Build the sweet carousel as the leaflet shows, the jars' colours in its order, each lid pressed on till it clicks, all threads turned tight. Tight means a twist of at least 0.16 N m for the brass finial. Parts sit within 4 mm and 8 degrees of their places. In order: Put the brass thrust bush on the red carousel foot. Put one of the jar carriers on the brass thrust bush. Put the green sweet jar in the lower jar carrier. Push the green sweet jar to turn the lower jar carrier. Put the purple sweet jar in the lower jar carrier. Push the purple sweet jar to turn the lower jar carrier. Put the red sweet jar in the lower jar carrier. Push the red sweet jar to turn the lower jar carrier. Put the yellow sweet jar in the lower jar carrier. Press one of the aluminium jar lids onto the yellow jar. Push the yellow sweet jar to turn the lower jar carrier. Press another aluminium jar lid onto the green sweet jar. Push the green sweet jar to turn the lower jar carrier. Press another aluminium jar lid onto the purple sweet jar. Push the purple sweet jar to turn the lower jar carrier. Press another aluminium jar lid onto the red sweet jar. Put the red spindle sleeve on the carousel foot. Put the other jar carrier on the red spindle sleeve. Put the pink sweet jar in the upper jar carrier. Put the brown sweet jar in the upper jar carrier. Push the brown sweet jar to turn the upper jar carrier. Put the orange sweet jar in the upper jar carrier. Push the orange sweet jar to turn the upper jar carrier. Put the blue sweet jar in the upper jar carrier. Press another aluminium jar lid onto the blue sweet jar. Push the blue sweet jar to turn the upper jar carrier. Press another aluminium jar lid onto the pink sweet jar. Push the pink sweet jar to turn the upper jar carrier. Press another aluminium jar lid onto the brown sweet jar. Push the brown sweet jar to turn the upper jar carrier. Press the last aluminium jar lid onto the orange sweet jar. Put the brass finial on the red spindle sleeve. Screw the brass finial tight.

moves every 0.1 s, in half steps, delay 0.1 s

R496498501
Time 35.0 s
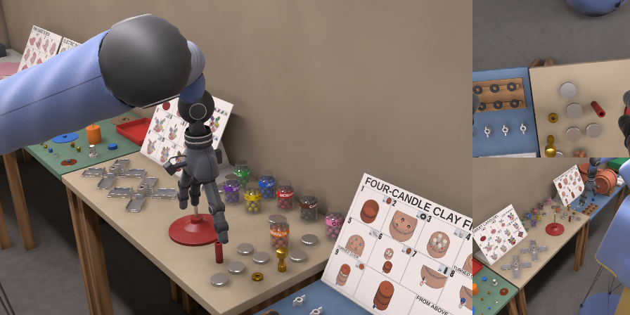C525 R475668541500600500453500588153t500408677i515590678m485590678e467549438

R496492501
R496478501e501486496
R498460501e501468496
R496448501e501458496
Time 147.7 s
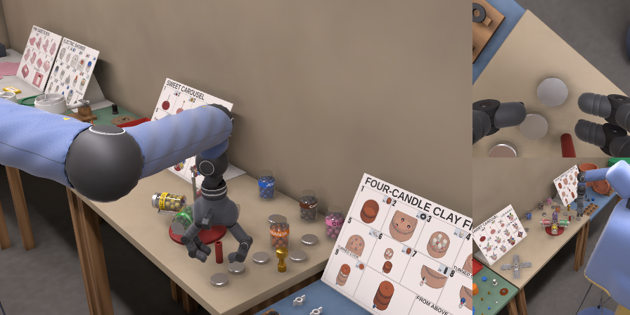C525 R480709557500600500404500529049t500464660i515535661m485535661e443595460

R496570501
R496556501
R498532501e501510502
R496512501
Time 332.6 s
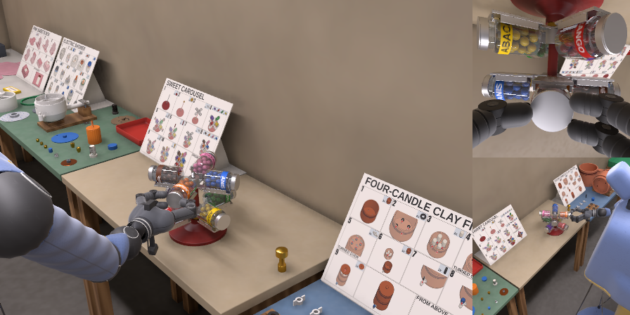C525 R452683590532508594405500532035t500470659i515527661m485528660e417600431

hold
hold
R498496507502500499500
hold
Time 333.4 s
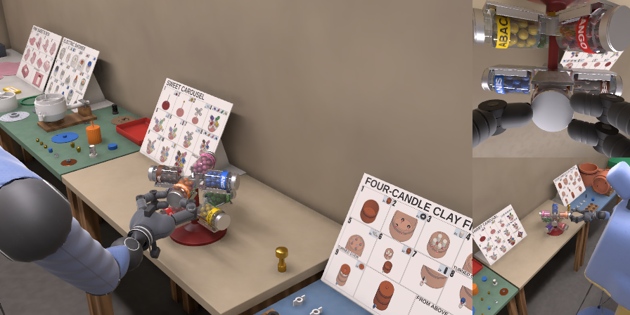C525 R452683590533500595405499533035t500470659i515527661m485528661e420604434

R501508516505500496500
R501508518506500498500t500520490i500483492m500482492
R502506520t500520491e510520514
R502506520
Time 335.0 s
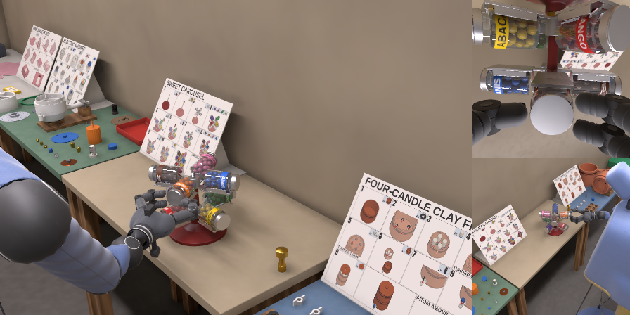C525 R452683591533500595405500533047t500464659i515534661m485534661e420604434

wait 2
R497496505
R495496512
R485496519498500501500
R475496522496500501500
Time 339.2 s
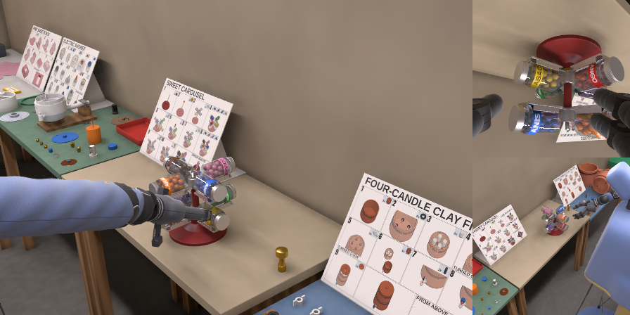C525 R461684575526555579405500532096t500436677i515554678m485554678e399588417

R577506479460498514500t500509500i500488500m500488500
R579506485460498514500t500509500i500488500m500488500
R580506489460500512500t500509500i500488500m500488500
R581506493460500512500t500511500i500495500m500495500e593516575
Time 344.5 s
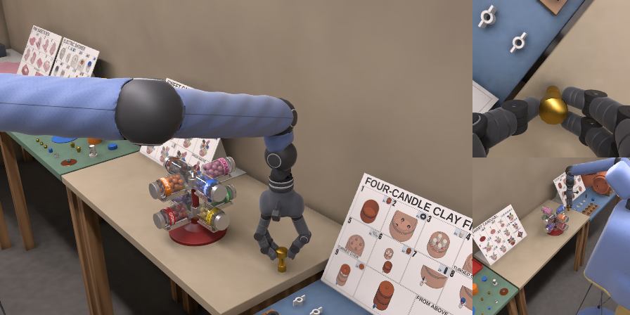C525 R520710568500600500404500529022t500477676i515521678m485521678e457584488

hold
R498484501
R494468502500498500500
R488442508500492500500
R480420516500484500500
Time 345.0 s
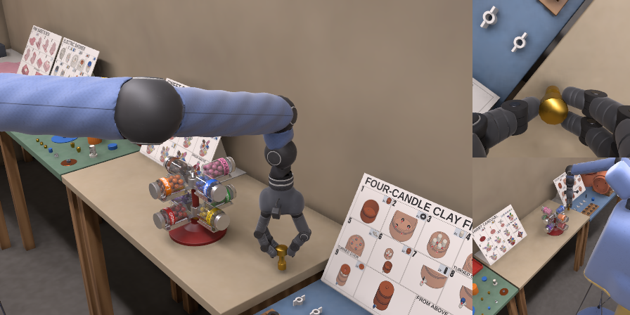C525 R520707568500600500404500529022t500477676i515521678m485521678e457583488

R471404528500478500500e498462501
R461400537500476500500e497456503
R454400543500474500500
R449406546499472502500
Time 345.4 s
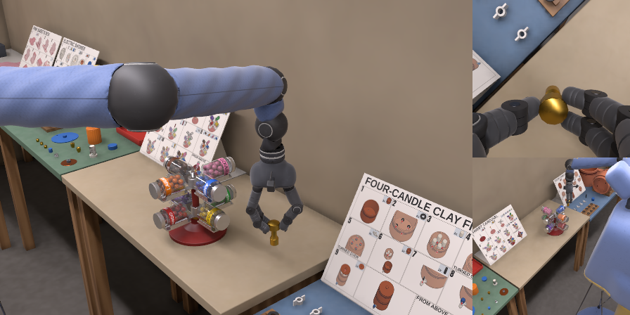C525 R515690573501600500401501515022t500477676i515521678m485521678e455575485

R448406551499474502500
R445412552499474502500
R441418553499474502500e503458524
R437422556499474502500e501436533
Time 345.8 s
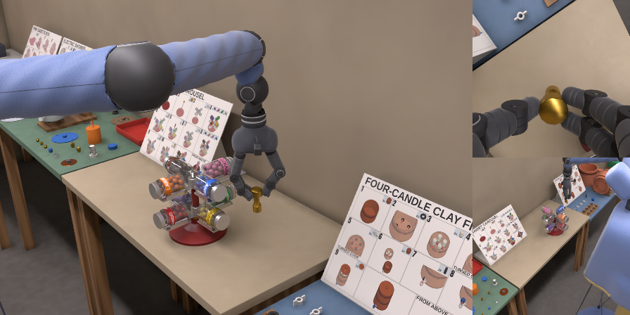C525 R504671582501600500400501495022t500477676i515521678m485521678e455567487

R433428562501474502500e496410543
R430432567500472500500e490396549
R426440568500472500500e486396556
R423450571501474502500e489422555
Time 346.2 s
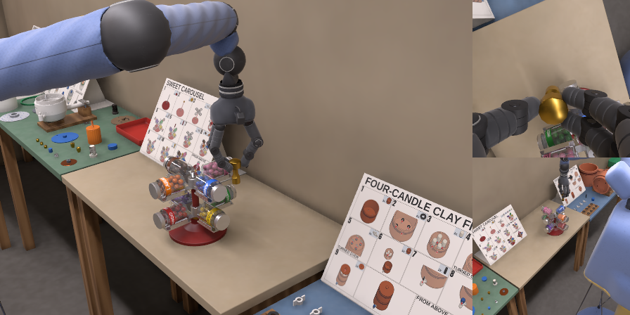C525 R491657595501600500403501476022t500477676i515521678m485521678e454549495

R421464571501474502500e497454553
R420476574501472502500e504476555
R420492574501474502500e509488560
R421506571501476502500e510494562
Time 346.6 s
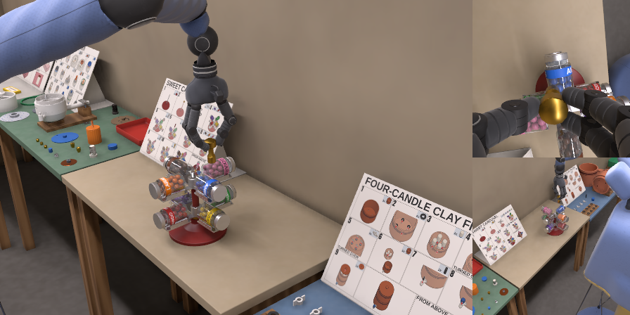C525 R475649610501600500410501457022t500477676i515521678m485521678e452536507

R436512557501480502500
R457512538501486502500
R477506519500492500500
hold
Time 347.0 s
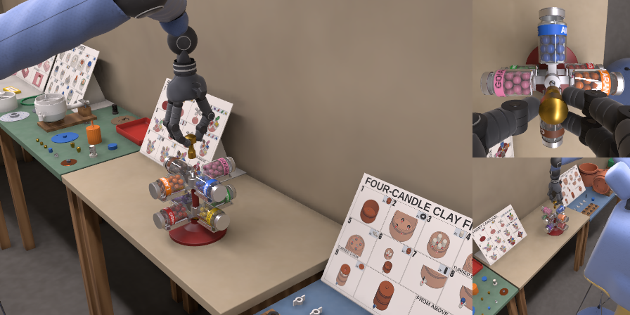C525 R462652622500600500417500445022t500477676i515521678m485521678e454535518

hold
R498496501502500501500
hold
Rt500513496i500490497m500490497
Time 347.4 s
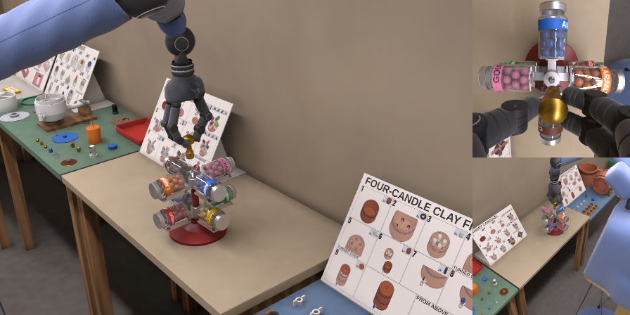C525 R461652622500600500418500443022t500477676i515521678m485521678e454535518

R498506499t500520492i500485495m500484494
R499518498498500501500t500522491i500483494m500482494
R503532497t500522490i500482493m500481493
R505540496
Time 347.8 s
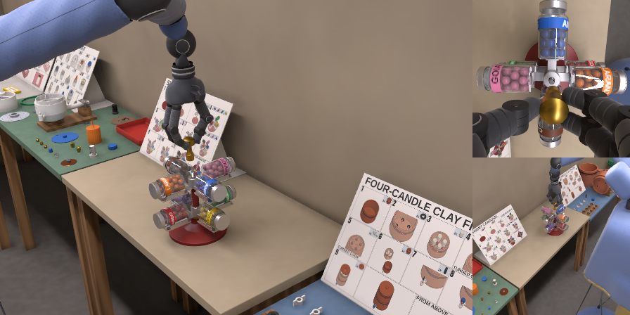C525 R461655622500600500418500443020t500478676i515521678m485521678e455537519

R503536497
R499524498e506514505
R498514499
R496508499
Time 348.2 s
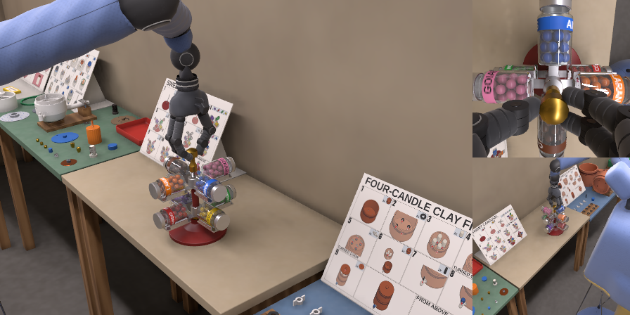C525 R463663622499600499418499443020t500479676i515521677m485521678e456541520

R496512499
R498514499
hold
hold
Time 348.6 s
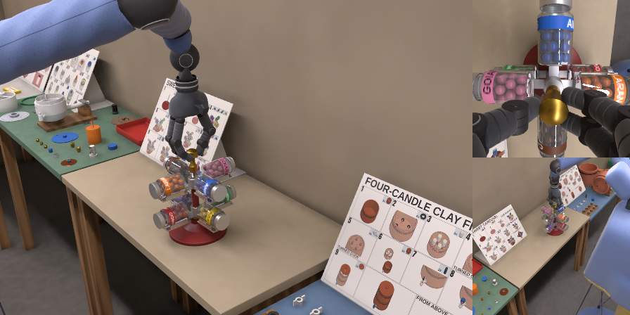C525 R463663622500600500418500443020t500478675i515520677m485520677e456541520

R496504499
R496496499
R495494497
R494496495
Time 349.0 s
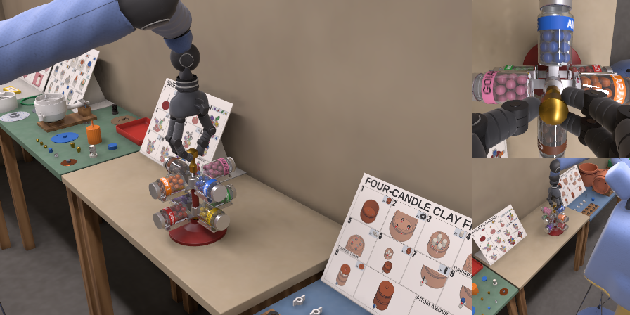C525 R463663622499600500418499443020t500478675i515520677m485520677e456541520

hold
R496498499
R496502501
R498504501
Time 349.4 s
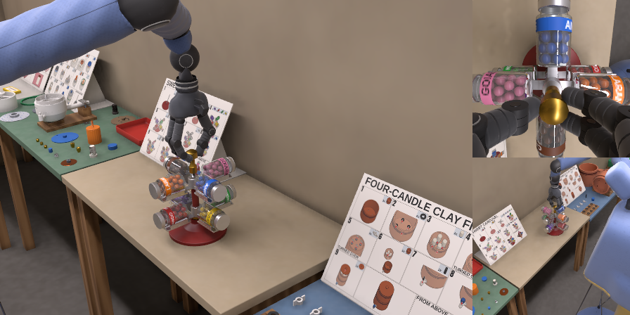C525 R463663621499600500418499443020t500478675i515520677m485521677e456541519

R498506501
R496506501
R496504501
hold
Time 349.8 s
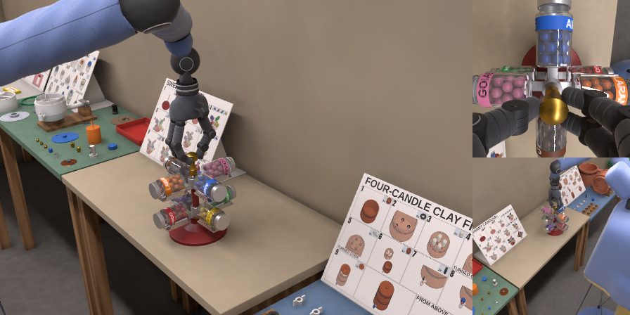C525 R463665621499600500418499443020t500478675i515520677m485521677e457542519

R498500499
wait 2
R498500501
R496500501500506500500
R498500501500540500500e502508501
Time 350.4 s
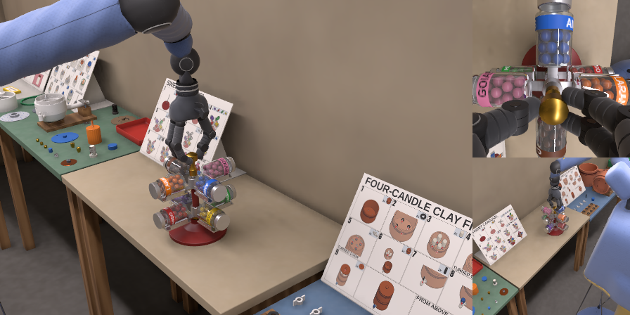C525 R463665621499600500417499444020t500478675i515520677m485521677e457542520

R498500501499576498500
R498500499499596498500
R498500499500600500500e506524492
R498500499500600500500
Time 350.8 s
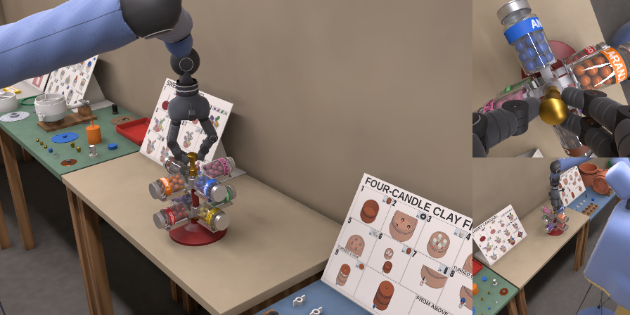C525 R463665621499600500400499495020t500478675i515520677m485521677e458545519

R496500499500598500500
R496500499500598500500e506522492
R496500499500600500500
R496500499499600498500e505520494
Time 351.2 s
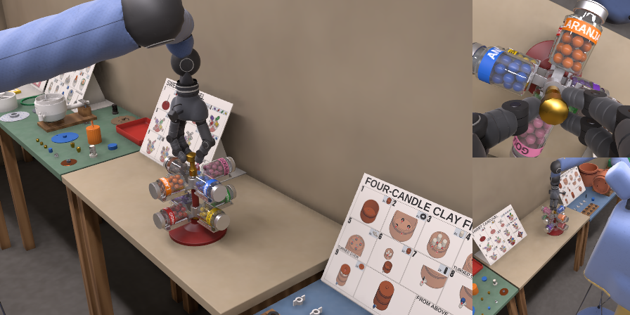C525 R462665620499600500427499569020t500478675i515520677m485520677e459549516

R496500499500600500500
R494500502500598500500e505520494
R494500502500598500500
R494500502499598498500e503516497
